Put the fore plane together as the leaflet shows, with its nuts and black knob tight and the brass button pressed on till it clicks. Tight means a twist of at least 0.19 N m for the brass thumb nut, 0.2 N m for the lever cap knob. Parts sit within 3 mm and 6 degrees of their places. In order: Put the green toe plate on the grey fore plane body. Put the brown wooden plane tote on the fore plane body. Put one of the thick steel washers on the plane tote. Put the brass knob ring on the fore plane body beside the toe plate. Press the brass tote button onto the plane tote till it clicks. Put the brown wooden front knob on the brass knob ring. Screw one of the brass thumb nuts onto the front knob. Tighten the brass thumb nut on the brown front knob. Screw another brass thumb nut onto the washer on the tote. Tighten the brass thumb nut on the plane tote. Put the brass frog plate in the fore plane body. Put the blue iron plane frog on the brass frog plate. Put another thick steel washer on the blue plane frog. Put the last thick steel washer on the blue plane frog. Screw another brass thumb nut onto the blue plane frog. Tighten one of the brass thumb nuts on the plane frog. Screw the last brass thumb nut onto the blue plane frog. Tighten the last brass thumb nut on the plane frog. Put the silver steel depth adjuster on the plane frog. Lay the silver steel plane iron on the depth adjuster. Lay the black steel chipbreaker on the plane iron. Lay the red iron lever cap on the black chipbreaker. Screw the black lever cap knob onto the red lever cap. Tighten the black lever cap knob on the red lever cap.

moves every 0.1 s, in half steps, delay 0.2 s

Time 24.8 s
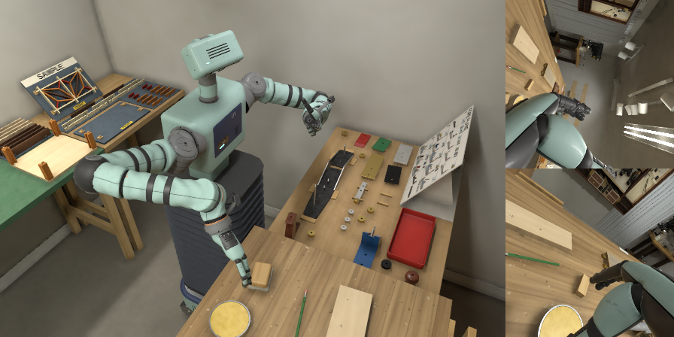C539 R482696395500600500551500414081t513490603i518589604m503590605e397643429 L534650497449425458478465591081t513510603i520411604m505411605e562701604

L479500502486480448500e508478500
L478502504484482448500e498508493
L480522498494484446500e483548485
L482550489511486445500e490530491
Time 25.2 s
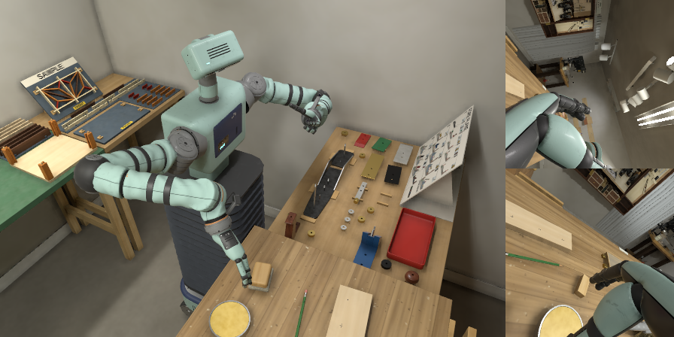C539 R482696395500600500551500414081t513490603i518589604m503590605e397643429 L528652497426449456453492588081t513510603i520411604m505411605e562700603

L486566484524490446500e503488503
L492570485529492450500
L499572487530490452500
L509572490530488454500
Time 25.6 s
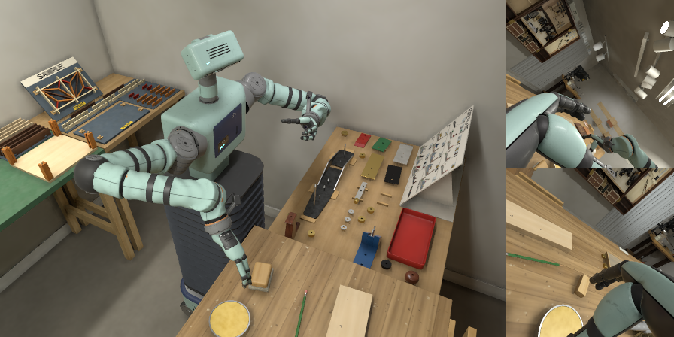C539 R482696395500600500551500414081t513490603i518589604m503590605e397643429 L525665494418483446445500584081t513510603i520411604m505411605e562701603

L521570493530484454500
L528566497530484454500
L535562500530482454500
L541558501530482454500
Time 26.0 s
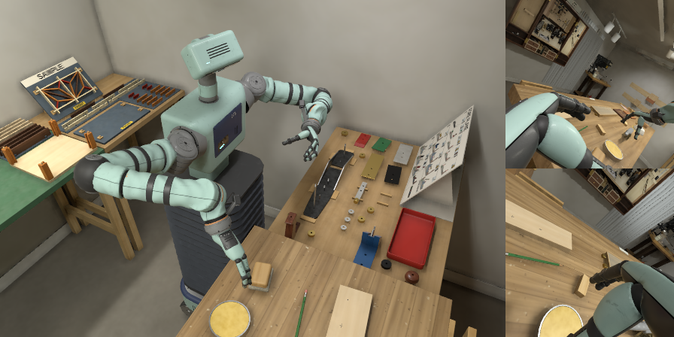C539 R482696395500600500551500414081t513490603i518589604m503590605e397643429 L530685491427529438436502577081t513510603i520411604m505411605e564695605

L545552504529482456500
L547546509527480456500
L550540514528480454500
L553538517532478453500
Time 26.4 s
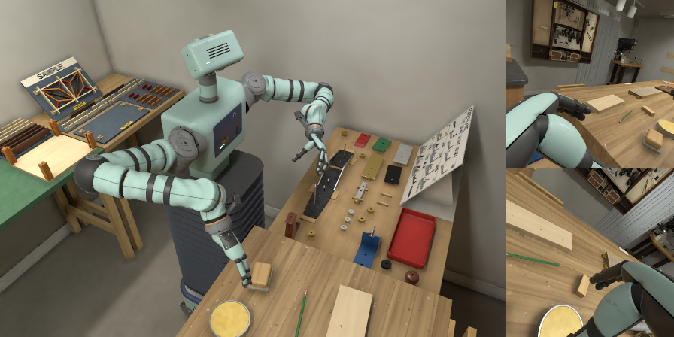C539 R483696395500600500551500414081t513490603i518589604m503590605e397643429 L541698491452563440427509568081t513510603i520411604m505411605e565689604

L551532519534480453500
L545524519533482455500
L531518517536488454500
L513510514538496455500
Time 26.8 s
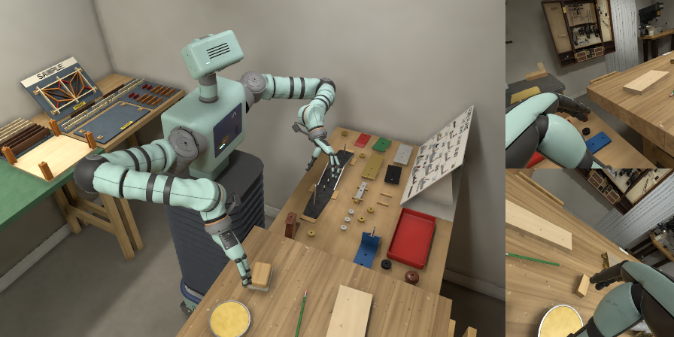C539 R482696395500600500551500414081t513490603i518589604m503590605e397643429 L552706495482586452423518561081t513510603i520411604m505411605e567682600

L487502503536506462500
L463496490529516473500
L464494488518516486500
L482494497
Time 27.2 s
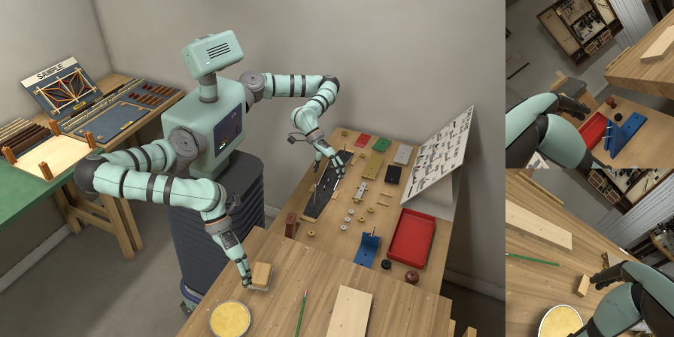C539 R483696395500600500551500414081t513490603i518589604m503590605e397643429 L554709497510596476430524567081t513510603i520411604m505411605e568675588

L495496503502502499500
hold
Li500501501
L504500509t500496501i500508501m500505500
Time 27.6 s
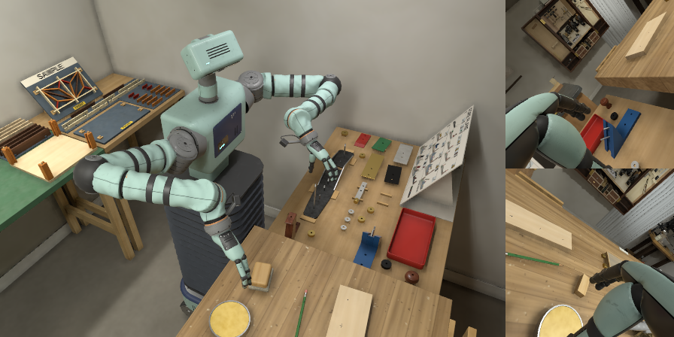C539 R482696395500600500551500414081t513490603i518589604m503590605e397643429 L550708496513597481435523572081t513510603i520411604m505411605e568674586

L513502520499498502500i500507501
L526510539501498502500t500496501i500504500m500505500
L541518555503498503500t500493501i500499499m500505500
L556526574503496503500t500494500i500497498m500505500
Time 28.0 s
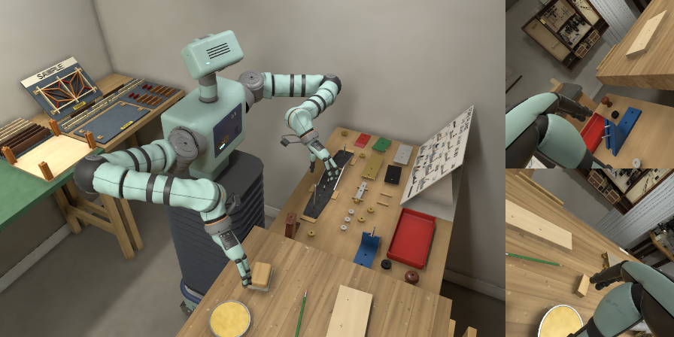C539 R482696395500600500551500414081t513490603i518589604m503590605e397643429 L553709498512597481434522572077t513507604i520420607m505415605e568674592

L569530588503496503500i501497498
L573534595503496503500i501496498
L576536598505496504500i501496498
L576536598506496502500t500496500i500494498m500502500
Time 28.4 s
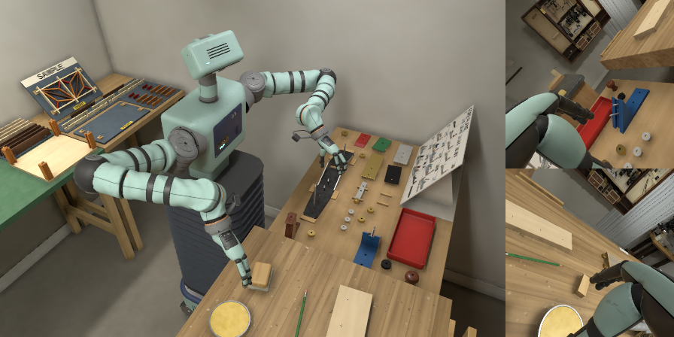C539 R483696395501600500552500414081t513490603i518589604m503590605e397643429 L566716515510598484432519571068t513501605i520421607m505420605e564676615

L577536597506494502500t500486501i500499500m500507500
L577536597505494504500t500501500i500497498m500501500e459470572
L577538597505496504500i500498498m500498500
L577536597503496503500i500497498m500496500
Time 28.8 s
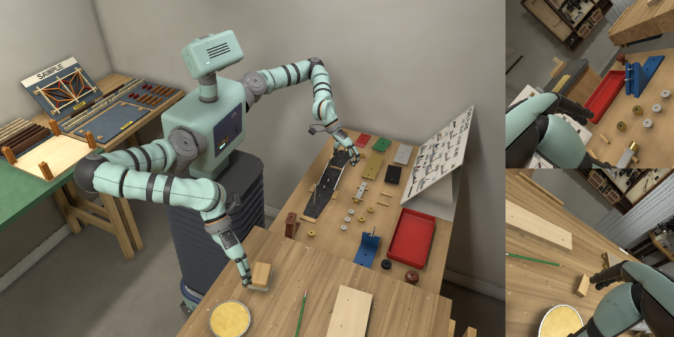C539 R482696395501600500551500414081t513490603i518589604m503590605e397644429 L585726540508599489429514569058t513493605i520420607m505424605e555672634

L576536598503494503500i500497498
L576536598505494504500i500497498
L577536597505496504500i501496498
L577536597505496504500t500489501i500497499m500505500
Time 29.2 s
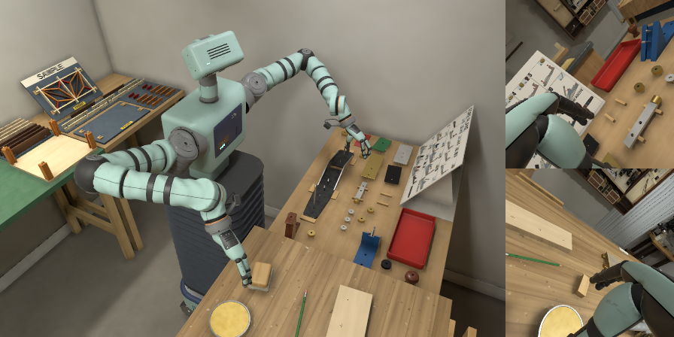C539 R483696395501600500551500414081t513490603i518589604m503590605e397644429 L599734559506599491426510567067t513501604i519421607m505420605e548668642

L576536598506496502500t501478500i500503500m500511499
L577536597506496502500t501469497i499508501m500515498
L575536596506496502500t500508499i501498498m500496500
L571534593506496502500i501492497
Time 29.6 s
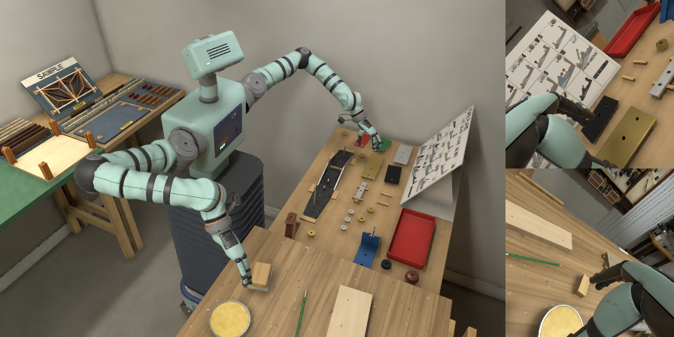C539 R483696395500600500551500414081t513490603i518589604m503590605e397644429 L616742581503600495424506565050t513488605i519424608m505427605e548670642

L566530583503496503500
L558528573504496501500i500496498
L548524564504498501500
L538522550504498501500t500502500i500501500
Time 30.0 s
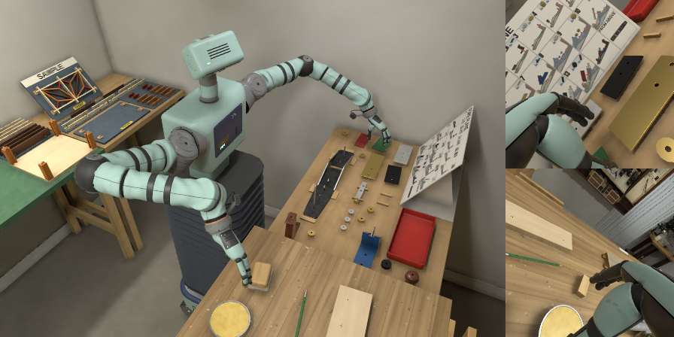C539 R483696395500600500551500414081t513490603i518589604m503590605e397644429 L632750601501600497422502562065t513498605i520420605m505421605e551681639

L529522537
L519520522
L508516508502500501500
L501510502
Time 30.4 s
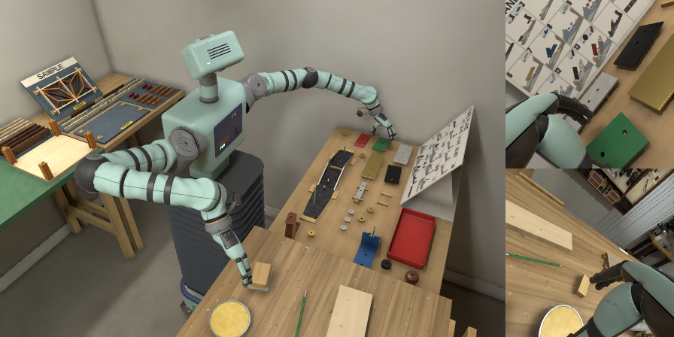C539 R483696395500600500551500414081t513490603i518589604m503590605e397644429 L640756612500600499421501561068t513501604i520420605m505421605e554690632

hold
hold
hold
hold
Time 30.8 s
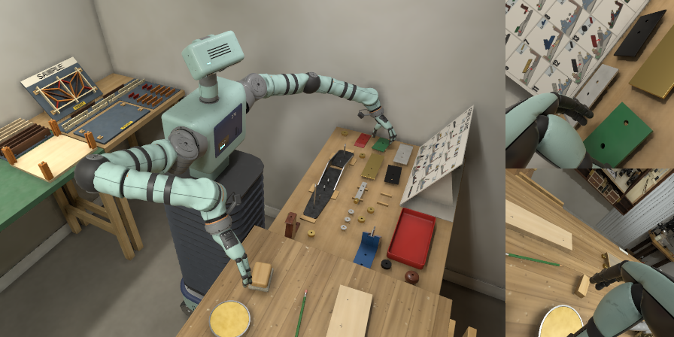C539 R483696395500600500551500414081t513490603i518589604m503590605e397644429 L641758613499600499421500561068t513501604i520420605m505421605e555691630

hold
L496494499
L496492499
hold
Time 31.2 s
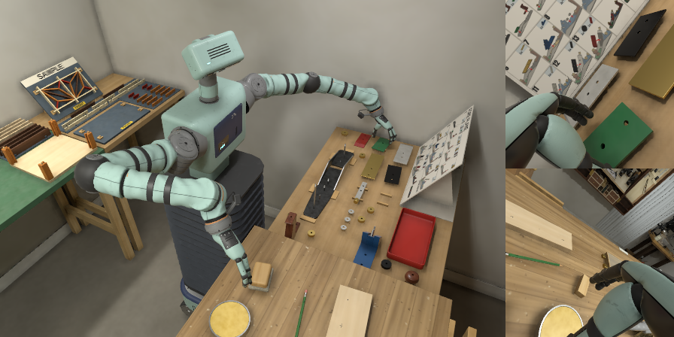C539 R483696395500600500551500414081t513490603i518589604m503590605e397644429 L641758613499600499421500561068t513501604i520420605m505421605e555691630

hold
hold
L504512501501498498500
L508528500
L506528502
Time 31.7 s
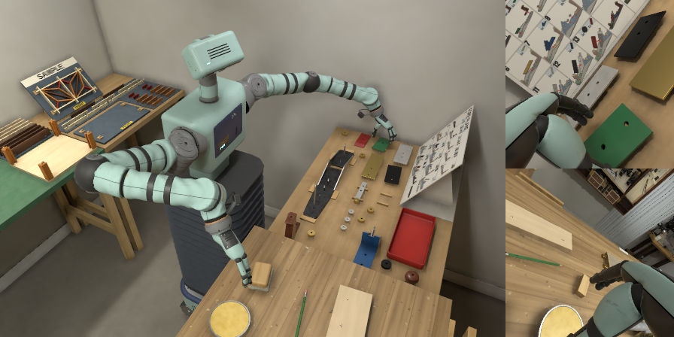C539 R483696395500600500551500414081t513490603i518589604m503590605e397644429 L641759613500600499421500561068t513501604i520420605m505421605e555692629

L500520500
L498512501
L498506501
hold
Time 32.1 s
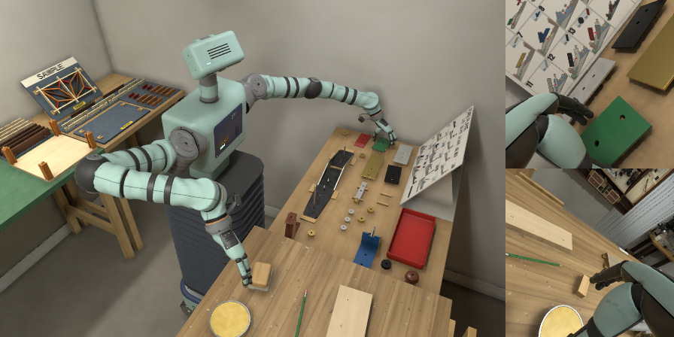C539 R483696395500600500551500414081t513490603i518589604m503590605e397644429 L642764613500600500420500561068t513501604i520420605m505421605e557696625

hold
Lt500497500i500503500m500503500
Lt500494500i500505500m500505500
Li500505500m500505500
Lt500495500i500505500m500505500
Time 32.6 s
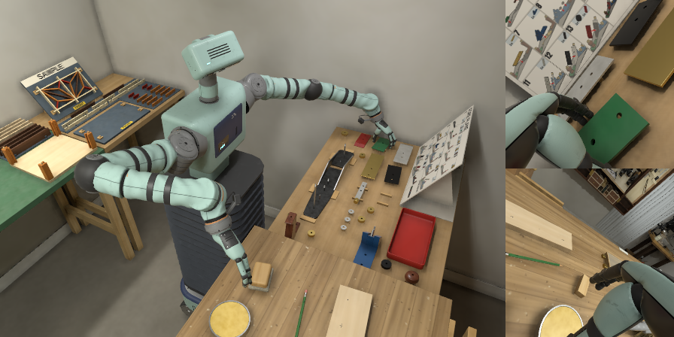C539 R483696395500600500551500414081t513490603i518589604m503590605e397644429 L642765613500600500420500560063t513499604i520423605m505423605e557697624

Lt500495500i500505500m500505500
Lt500495500i500505500m500505500
Lt500496500i500502500m500502500
Lt500487499i500505500m500505499
Lt501478498i499510500m500509499
Lt501475497i499511500m500511498
Lt501475496i499513499m500513498
hold
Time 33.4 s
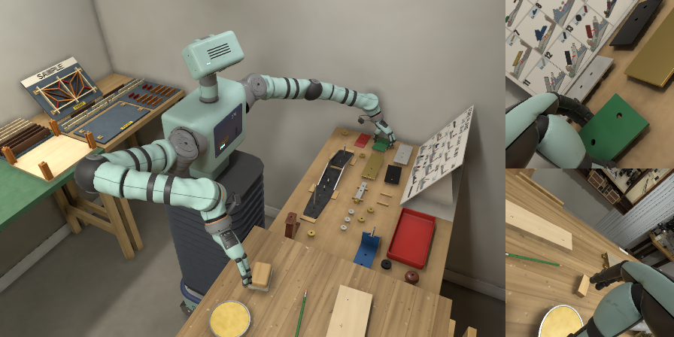C539 R483696395500600500551500414081t513490603i518589604m503590605e397644429 L642765613500600500420500560053t513493604i520428605m506428605e557697624

hold
L496486499
L492474498t502478496i499516498m499511498
L487470496501498498500t502481496i499515498m500509499
L478470490t503480495e487462540
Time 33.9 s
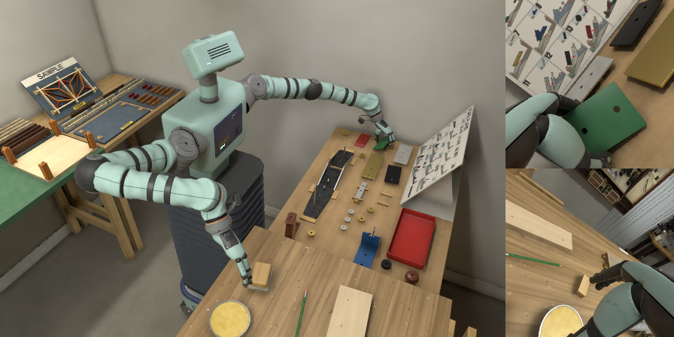C539 R483696395500600500551500414081t513490603i518589604m503590605e397644430 L642763613500600500420500560031t512482604i520436604m505441603e556695627

L467472484500498500500t502484495i499509499m500507499
L458474480499496502500t501490497i500506499m500507499
L444470472499494502500i500505499m499508497
L429462465500494500500i500506499m499508498
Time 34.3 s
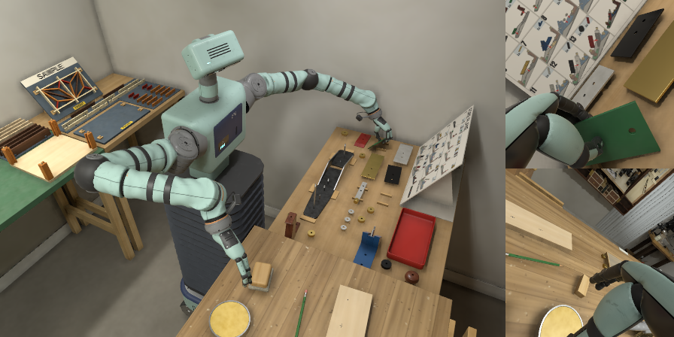C539 R483696395500600500551500414081t513490603i518589604m503590605e397644429 L636757609501600501419500558002t514463599i519450603m505448603e552685637

L416456458498492499500t500493498i499507499m500507498
L411452454498492501500t500491497i499508498
L414454457498494501500t500489496i499509497m500505499
L424460462498494501500t500488495
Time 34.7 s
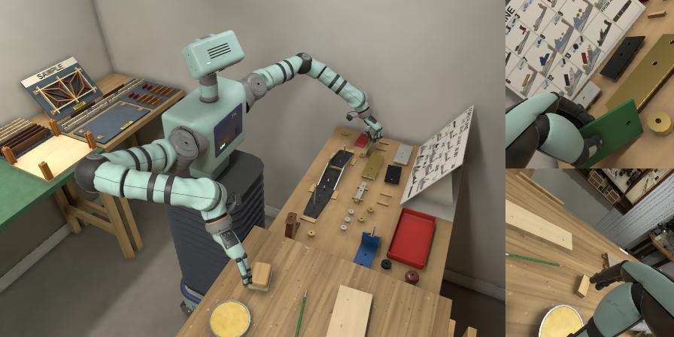C539 R483696395500600500551500414081t513490603i518589604m503590605e397644429 L619749600501600500415501553000t515464601i519451604m505453602e545668645

L436466467499494502500t500487494i499509497m499506498
L446472470500496500500
L457482475500496500500i499509497
L466490482t500486494
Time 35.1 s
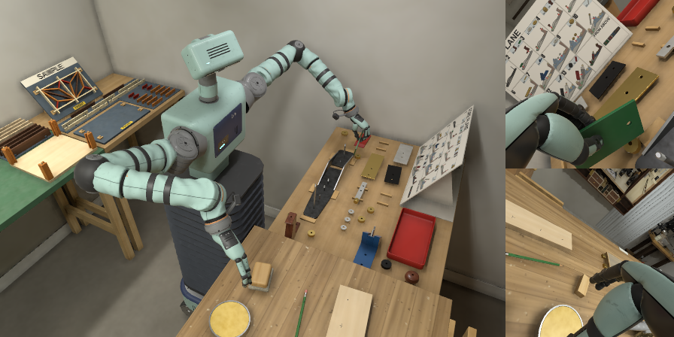C539 R483696395500600500551500414081t513490603i518589604m503590605e397644429 L604742593501600500413501550000t514464602i519452604m505453603e539661649

L478500490498498501500
L488508497
L496506501500500500500i498510496m500507497
hold
